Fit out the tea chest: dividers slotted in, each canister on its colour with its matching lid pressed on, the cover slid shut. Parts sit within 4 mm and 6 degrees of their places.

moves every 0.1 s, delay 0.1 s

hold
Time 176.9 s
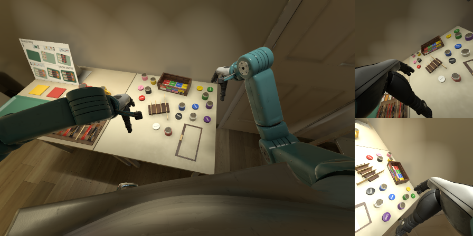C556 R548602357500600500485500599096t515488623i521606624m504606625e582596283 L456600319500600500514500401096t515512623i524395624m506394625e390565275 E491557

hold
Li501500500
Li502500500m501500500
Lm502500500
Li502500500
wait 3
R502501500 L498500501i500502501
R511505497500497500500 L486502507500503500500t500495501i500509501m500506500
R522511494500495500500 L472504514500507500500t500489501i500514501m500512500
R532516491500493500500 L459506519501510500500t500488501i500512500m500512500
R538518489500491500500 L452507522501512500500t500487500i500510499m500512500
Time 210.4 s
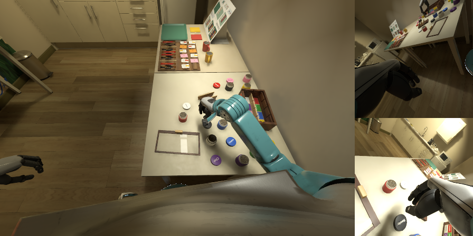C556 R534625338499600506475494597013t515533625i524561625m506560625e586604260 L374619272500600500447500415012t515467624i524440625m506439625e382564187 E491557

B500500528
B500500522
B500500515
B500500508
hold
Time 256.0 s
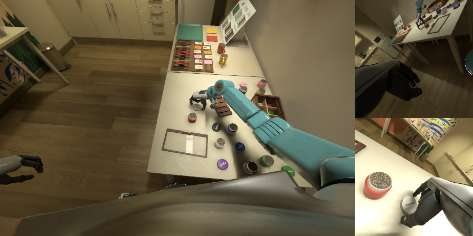C556 R532651370500600500419500559041t515508625i515585626m506544574e577590292 L374619272500600500447500415012t515467624i524440625m506439625e382564187 E491557

R500502500
hold
hold
Rt500504500i500495500
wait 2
Rt500504500i500495500
Rt500504500i500495500
Ri500495500
Rt500504500i500495500
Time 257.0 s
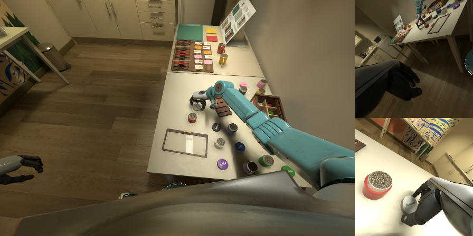C556 R532651370500600500419500559034t515513625i515579626m506544574e577590292 L374619272500600500447500415012t515467624i524440625m506439625e382564187 E491557

Rt500504500i500495500
Rt500504500i500494500
Rt500504500i500494500
Rt501500500i500498500
Rt500506499i501493499m500500499
Rt501513498i502486497m500500497
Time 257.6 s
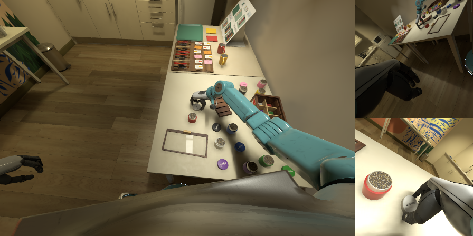C556 R532651370500600500419499559030t515515625i514576626m506544574e577590292 L374619272500600500447500415012t515467624i524440625m506439625e382564187 E491557

Rt501518497i502482496
R501495499m500500497
R501482498t501518497i502483497m500500497
R502466495500498500500m500500497
R505455488500495500500m500500497
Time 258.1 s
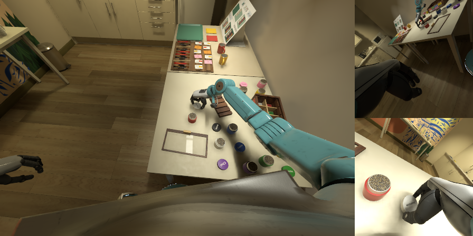C556 R532644369500600500419500558027t515517624i515574625m506544569e580590291 L374619272500600500447500415012t515467624i524440625m506439625e382564187 E491557

R509456477500491500500
R514464465499487501500m500500497
R517477456499484501500
R519488452499482500500
R519495450499481500500t502518497m500500497
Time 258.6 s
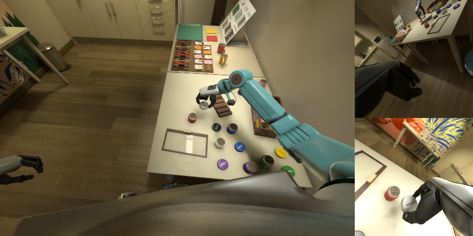C556 R538628353500600501409500541027t515517624i515574625m506544566e593588285 L374619272500600500447500415012t515467624i524440625m506439625e382564187 E491557

R519499449499480500500
R520500449499480500500
R520501449499480500500m500501499
R519500449499481501500
R519501449499481501500e525487472
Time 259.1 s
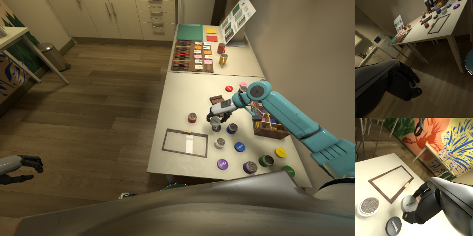C556 R549627324500600501400500504028t515517624i515574625m506544563e613583268 L374619272500600500447500415012t515467624i524440625m506439625e382564187 E491557

R517504456499483500500
R513511467499487500500
R508513481499492500500
R504508492
R501502498
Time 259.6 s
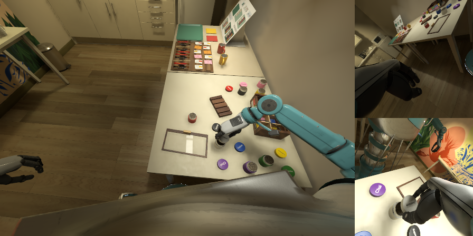C556 R554631310500600500401500485028t515517624i515574625m506545563e619580260 L374619272500600500447500415012t515467624i524440625m506439625e382564187 E491557

hold
hold
R499508500
R499516501501500501500
R499520501
R500520500
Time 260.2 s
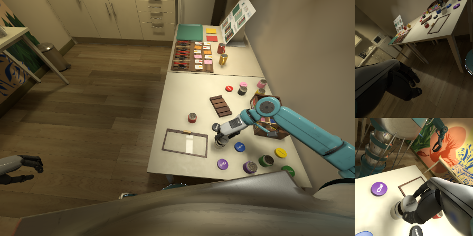C556 R554635310499600501401499485028t515517624i515574625m506545563e618582259 L374619272500600500447500415012t515467624i524440625m506439625e382564187 E491557

R500517499500499500500
R500513500
R500507500
hold
R500500500
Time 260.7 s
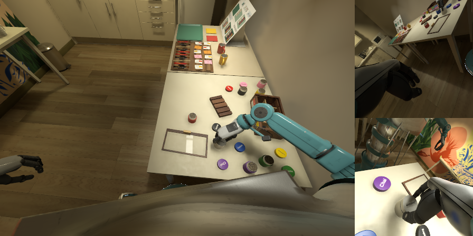C556 R554642310499600501401499484028t515517624i515574625m506545563e616584258 L374619272500600500447500415012t515467624i524440625m506439625e382564187 E491557

hold
hold
Rt501509499i501491499
Rt500499500i500499500
Ri500501500
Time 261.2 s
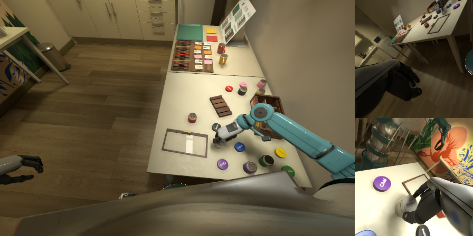C556 R554642310499600501401499484028t515516624i515575626m506545563e616584258 L374619272500600500447500415012t515467624i524440625m506439625e382564187 E491557

Rt500498500i500501500
Rt500499500i500502500
Rt500498500i500503500
Rt500495500i500507500m500499504
Rt500496500m500499506
Rt500498500i500504500m500500507
Rm500500506
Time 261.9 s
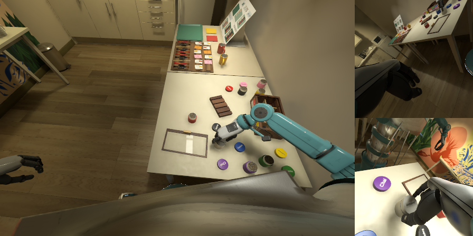C556 R554642310499600501401499484038t515510624i515583626m506544567e616584258 L374619272500600500447500415012t515467624i524440625m506439625e382564187 E491557

R500494500m500500506
R500484500
R505483501
R515491502
R521500503499500499500
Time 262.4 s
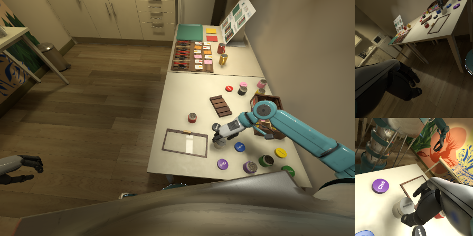C556 R555637310499600501401499484038t515510624i515583626m506544574e619581259 L374619272500600500447500415012t515467624i524440625m506439625e382564187 E491557

R522506503
R516508503
R508508501
R503507500
R504510500
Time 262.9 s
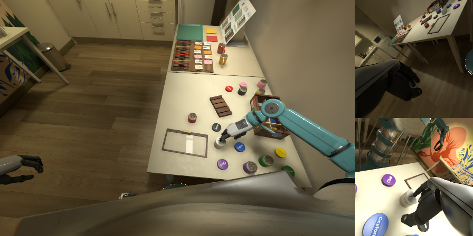C556 R563639311499600500401499484039t515510624i515584625m506544574e620579258 L374619272500600500447500415012t515467624i524440625m506439625e382564187 E491557

R505513500i500498500
R506516500
R506517500i500495500
hold
Ri501492501
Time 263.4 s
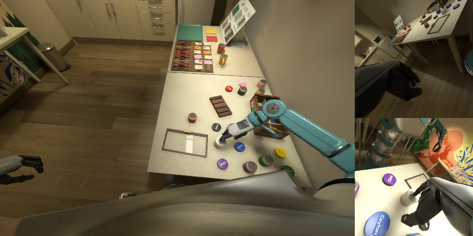C556 R564640312495600500402495483041t515510624i515588624m506544574e620580258 L374620273500600500447500415012t515467624i524440625m506439625e382564188 E491557

Ri501490501
Ri501489502
R500512499i501488502
R487499497i501487501
R476487495500501494500i501487501
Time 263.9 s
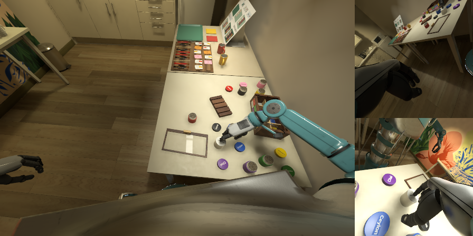C556 R562639311496600499401496484037t515510624i515581626m506544574e620580258 L374619272500600500447500415012t515467624i524440625m506439625e382564187 E491557

R478486497498505495500
R489492499495510497500i499503500
R496500501493514498500i499507499
R498503503492515499500i499507499
R498503503491516500500i500505500
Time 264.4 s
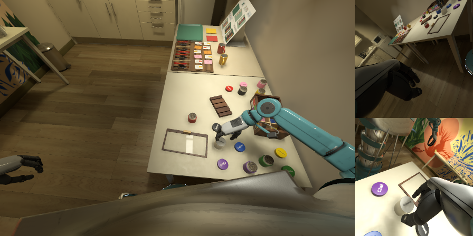C556 R556636310500600490400500502037t515511624i515581625m506544574e618581259 L374619272500600500447500415012t515467624i524440625m506439625e382564187 E491557

R498502503491516501500i500502500
R498503502491516501500
R498503502491516502500
R499503502492514502500
R499503502493512502500
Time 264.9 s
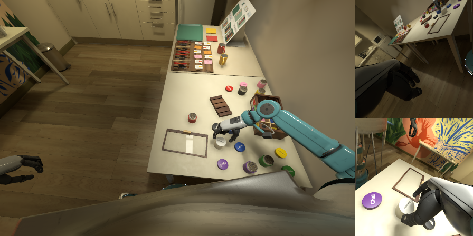C556 R555638311492597475404500529038t515511624i515583625m506544574e617583258 L374619272500600500447500415012t515467624i524440625m506439625e382564187 E491557

R499506501496507501500
R500510500
R500512500
R500511500
hold
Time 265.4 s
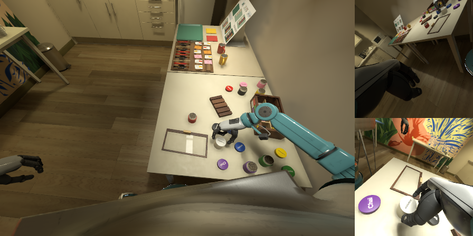C556 R555642311490595472406500535038t515511624i515583625m506544574e616585257 L374619272500600500447500415012t515467624i524440625m506439625e382564187 E491557

R500502500
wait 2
Rt500505500i500495500
hold
Rt500505500i500495500
Rt500504500i500495500
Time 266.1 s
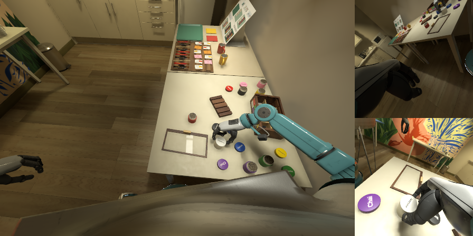C556 R555643311490596472406500535031t515515624i515578625m506544574e615585257 L374619272500600500447500415012t515467624i524440625m506439625e382564187 E491557

Rt500504500i500495500
Rt500499500i500495500
Rt500503499
Rt501508499i501492499m500500497
Rt501514498i501489498
Rm500500497
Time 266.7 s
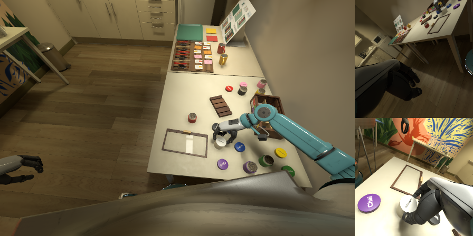C556 R555642311490596472406500535028t515516624i515574626m506544572e615585257 L374619272500600500447500415012t515467624i524440625m506439625e382564187 E491557

R500493500500501500500t501514498i501487497m500500497
R500479500m500500497
R502464502500502500500m500500497
R504452506500505500500t501514498i502488498m500500497
R506452510500510501500e513482500
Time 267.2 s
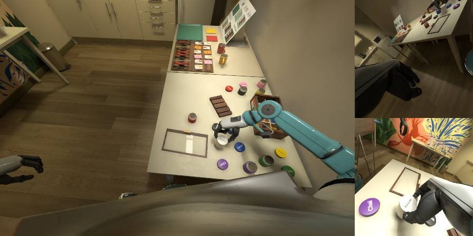C556 R555632312489596473407500538027t515517624i515574625m506544568e620579257 L374619272500600500447500415012t515467624i524440625m506439625e382564187 E491557

R508463514499515501500m500500497
R510477517499519501500
R511489519499520500500m500500497
R512496519500519500500
R513500518500519501500
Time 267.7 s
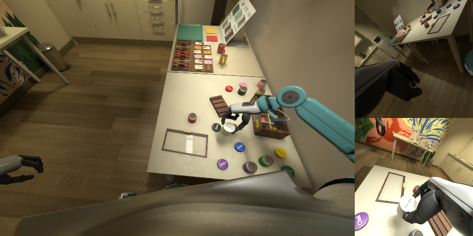C556 R560618320481595476422500563027t515517624i515574625m506544564e624574255 L374619272500600500447500415012t515467624i524440625m506439625e382564187 E491557

R515500517500520501500m500501499
R517500517499520500500
R518500518499519500500
R518500518500519500500
R519501517500520500500
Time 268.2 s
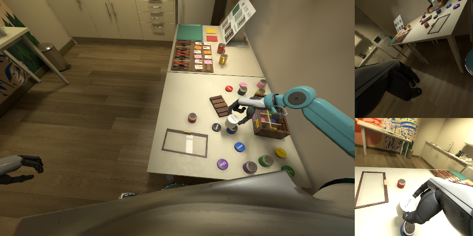C556 R568618330473595483449500586027t515517624i515574625m506545563e625574252 L374619272500600500447500415012t515467624i524440625m506439625e382564187 E491557

R520500517500520500500
R520500517500519500500
R521500517500519500500
R521500516500519500500
R522500516501520500500
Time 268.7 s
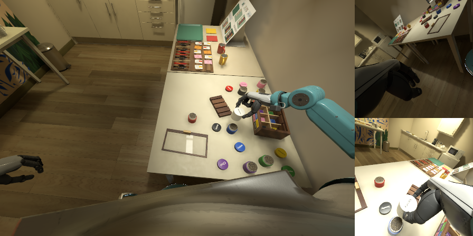C556 R578618339468595494482501598027t515517624i515574625m506545563e624575250 L374619272500600500447500415012t515467624i524440625m506439625e382564187 E491557

R522500516501520500500
R522500517500519501500
R522500517500519501500
R523500516500520500500
R524500516500520500500
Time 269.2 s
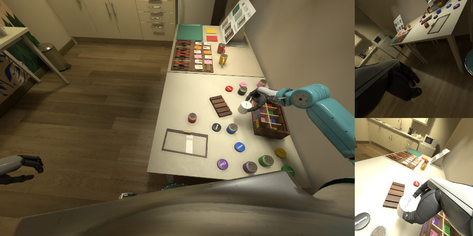C556 R590618348466594505517500599027t515517624i515574625m506545563e621579251 L374619272500600500447500415012t515467624i524440625m506439625e382564187 E491557

R525500516500519500500
R525500517500519500500
R526500516501519500500
R527500516501520500500
R528500516500520500500
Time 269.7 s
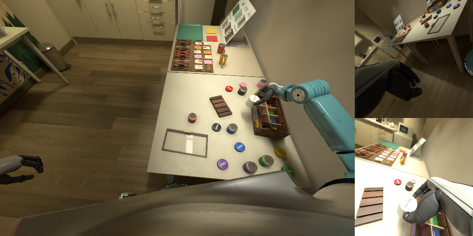C556 R604618356470594517550500587027t515517624i515574625m506545563e617583256 L374619272500600500447500415012t515467624i524440625m506439625e382564187 E491557

R528500516500520500500
R529500516500519499500
R531500516501519499500
R532500516501520500500
R528504514501517500500
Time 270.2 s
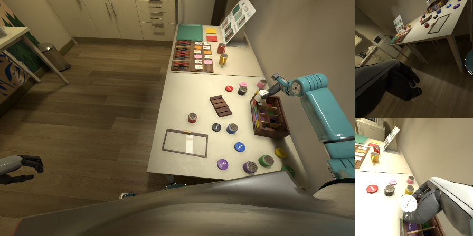C556 R620618365477594527577500564027t515517624i515574625m506545563e613585265 L374619272500600500447500415012t515467624i524440625m506439625e382564187 E491557

R522511510500513500500
R514512506500508499500
R506507503500504499500
hold
hold
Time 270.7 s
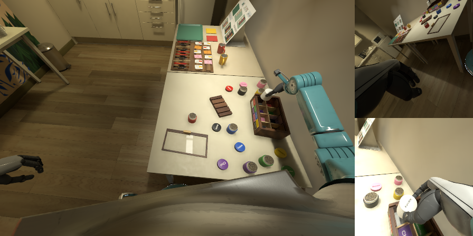C556 R628622369482594530587500550027t515517624i515574625m506545563e610586269 L374619272500600500447500415012t515467624i524440625m506439625e382564187 E491557

hold
R500501500
R500509499499500500500
R499518498498500501500
R499522500
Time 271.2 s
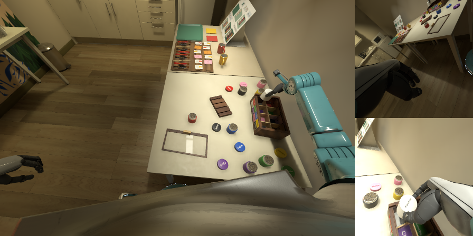C556 R628624369482594530587501550027t515517624i515574625m506545563e609587269 L374619272500600500447500415012t515467624i524440625m506439625e382564187 E491557

R498522502
R499524501
R500525500
R500522500
R500516500
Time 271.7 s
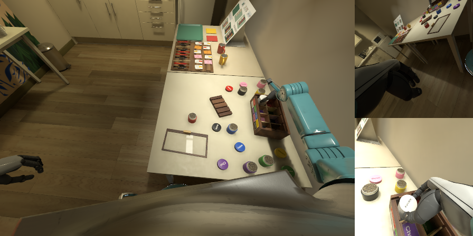C556 R627637369481594529587502550027t515517624i515574625m506545563e605590270 L374619272500600500447500415012t515467624i524440625m506439625e382564187 E491557

R500509500
hold
hold
hold
Lt500502500i500497501
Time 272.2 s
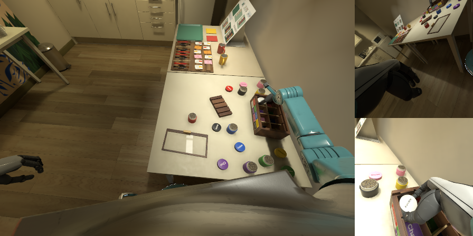C556 R628640369482594529587501550027t515517624i515574625m506545563e605590270 L374619272500600500447500415012t515467624i524440625m506439625e382564187 E491557

Lt500511502i499486503m499507494
Lt500527503i498471503m499518476
Lt500537500i495464499m500516461
Lt500535497i495468496m501508463
Li494481496m501500474
Rt503514498 Li495492497m500500487
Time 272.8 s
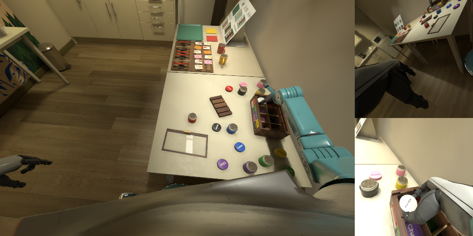C556 R628640369482594529587501550027t515517624i516574625m506545563e605590270 L374619272500600500447500415064t515506625i519398625m506456584e382564187 E491557

Li497498499
Lm500500497
hold
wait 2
Rt500507499i500494499 Lt500491501i499505502
Rt499500500i500499500 Lt500485501i499511502
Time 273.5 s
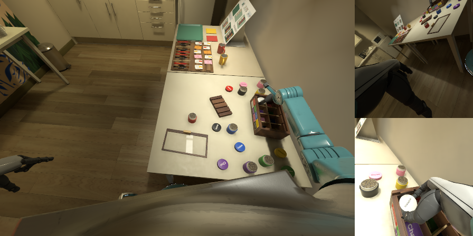C556 R628640369482594529587501550027t516517624i516574625m506545563e605590270 L374619272500600500447500415072t515512623i515394624m506456574e382564187 E491557

Rt500499500i500501500 Lt500485501i500511502
Rt500498500i500502500 Lt500488500i500510500
Rt501498500i500503500 Lt500495500
Rt501498500i500503500 Lt500496500
Rt501497500i500503500 Li500504499
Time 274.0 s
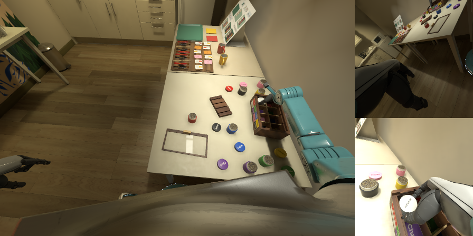C556 R628640369482594529587501550030t515515624i516576625m506545563e605590270 L374619272500600500447500415046t515494624i515410626m506456574e382564187 E491557

Ri500503500 Lt500494500i501500500
Rt501497500 Lt500499500i500501500
Rt502496500i500503500 Lt500499500i500501500
R501492498 L507501498t500496500i500507500m500500499
R504478493 L520503494t500502500i500503500m500501500
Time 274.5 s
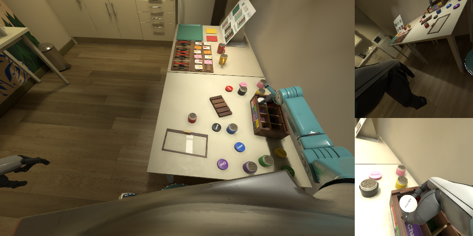C556 R628640369482594529587502550031t516515624i516577625m506545563e605590270 L374619272500600500447500415041t515490624i515412626m506456574e382564187 E491557

R496472489499497499500t501496500i500501500 L534505496500501500500t500497500i500504500
R479480487498491498500t499500500m500499504 L545507503t500503500i500498500m500500501
R461490487496486498500t498502500m500498507e507500486 L549507514500502500500
R452493486496484497500m500499509e506500487 L548507524i500498500
R449493485496483496500t499502500 L544505532
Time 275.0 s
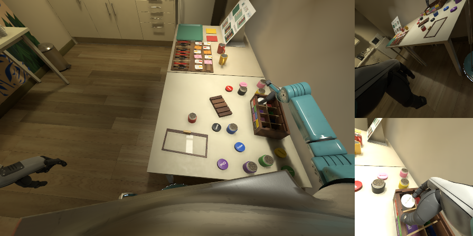C556 R617630363481595523579501561034t516513624i516579625m506543568e610589262 L394622274499600499446499416040t515491625i515415626m506456574e383565187 E491557

R448493484496482496500i499500500m500501505 L540505538501501499500
R448493484496482496500 L535504538
R448493484496482496500 L528503535501501500500
R448493483496482496500 L518501525
R448493483497482496500 L508501512
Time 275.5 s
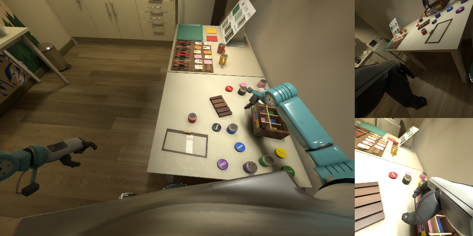C556 R591627354484598511556500583033t516514624i515579625m506544574e609590260 L413625292499600500444499417041t515491624i515414626m506456575e375568207 E491557

R447493483498482496500
R447492483498482495500e494502509 L499500500
R448492484498482495500 L499500501
R449493484498483495500
R448493483498483495500
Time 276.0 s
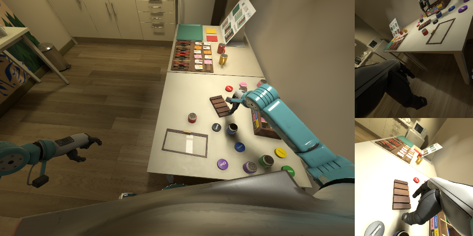C556 R564623345491600503527500596033t516514624i515579625m506544574e605593264 L414625294500600500444500417041t515491624i515414626m506456575e375569208 E491557

R447492483499482495500
R450493484500483495500
R454494485500485496500
R466495489500488497500
R483497495
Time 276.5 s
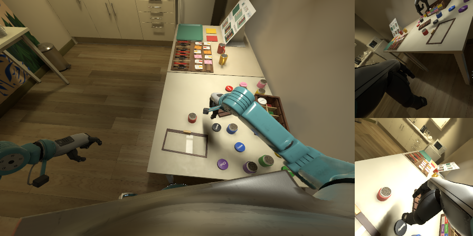C556 R538619337499600501499499600033t516514624i515579625m506544574e594596272 L414625294500600500444500417041t515491624i515414626m506456575e375569208 E491557

hold
hold
hold
hold
B500500497
B500500491
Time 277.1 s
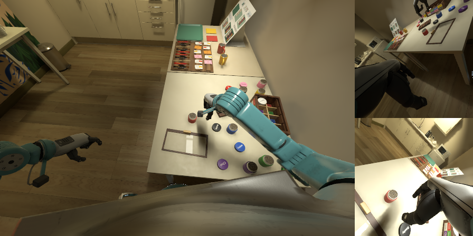C556 R536619337500600501496499600033t516514624i515579625m506544574e594596272 L414625294500600500444500417041t515491624i515414626m506456575e375569208 E491557

B500500484
B500500477
B500500470
B500499464
B500499458
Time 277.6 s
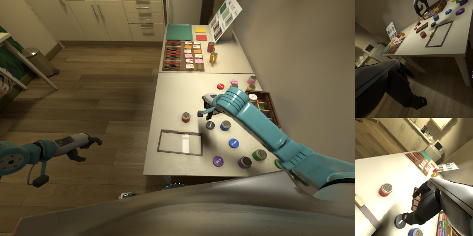C556 R536619337500600501496499600033t516514624i515579625m506544574e594596272 L414625294500600500444500417041t515491624i515414626m506456575e375569208 E491557

B500500452
B500500447
B500500442
B500499437
B500499432
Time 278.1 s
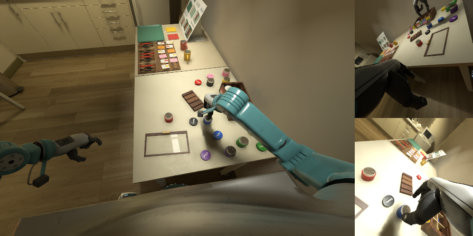C556 R536619337500600501496499600033t516514624i515579625m506544574e592596274 L414625294500600500444500417041t515491624i515414626m506456575e376569205 E491557

B500499429
B500500425
B500500422
B500499420
B500499418
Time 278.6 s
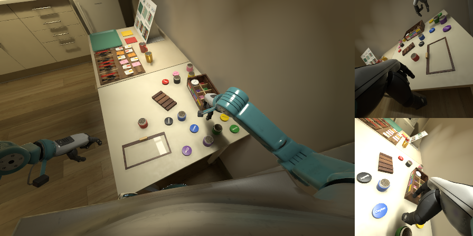C556 R536619337500600501496499600033t516514624i515579625m506544574e594596272 L414625294500600500444500417041t515491624i515414626m506456575e375569208 E491557

B500499417
B500499416
B500499416
B500500416
B500500417
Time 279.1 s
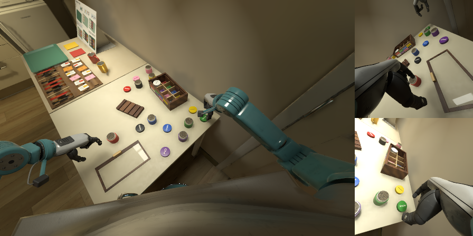C556 R536619337500600501496499600033t516514624i515579625m506544574e594596272 L414625294499600500444500417041t515491624i515414626m506456575e375569208 E491557

B500499418
B500499420
B500499423
B500500426
B500500430
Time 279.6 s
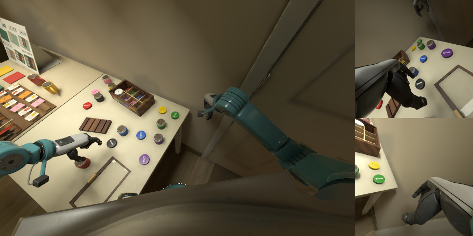C556 R536619337500600501496499600033t516514624i515579625m506544574e594596272 L414625294500600500444500417041t515491624i515414626m506456575e375569208 E491557

B500499434
B500499438
B500499442
B500500448
B500500454
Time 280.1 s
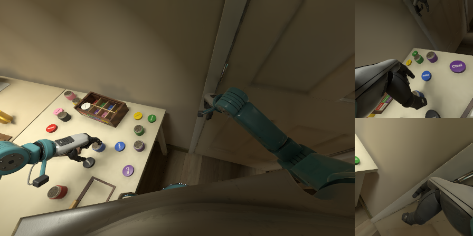C556 R536619337500600501496499600033t516514624i515579625m506544574e594596272 L414625294500600500444500417041t515491624i515414626m506456575e375569208 E491557

B500500459
B500500465
B500500472
B500499479
B500499485
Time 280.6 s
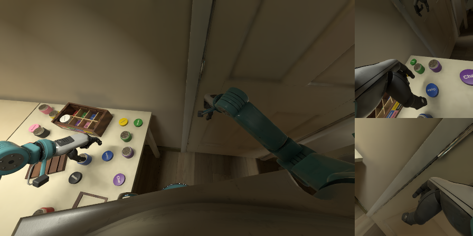C556 R536619337500600501496499600033t516514624i515579625m506544574e594596272 L414625294500600500444500417041t515491624i515414626m506456575e375569208 E491557

B500500491
hold
hold
hold
hold
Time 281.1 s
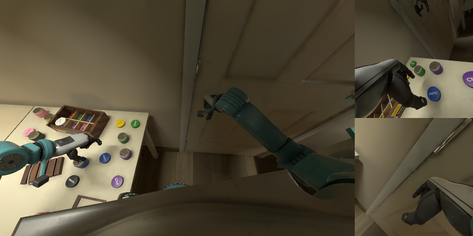C556 R536619337500600501496499600033t516514624i515579625m506544574e594596272 L414625294500600500444500417041t515491624i515414626m506456575e375569208 E491557

L500507500500496500500
L500515500500492500500
L501523500500489500500
L502526501500487500500
L502524501500488500500
